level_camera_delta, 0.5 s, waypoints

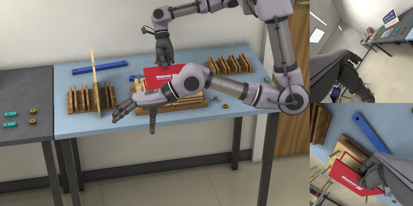R 6 1148 1825, 16 17 -97, -4 98 17, 0, tips 15 38 124, 21 53 126, 5 53 125, -12 43 56, -28 40 51. L -90 954 1205, -39 89 -25, 92 36 -15, 96, tips 15 12 123, 26 -105 124, 5 -106 125, -16 -106 122, -40 -102 103. Base. Camera 1264, -2 59 81, 100 3 0

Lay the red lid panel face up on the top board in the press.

R502516495526500505500t500499500i500501500m500501500r500500500l500500500 L500500500
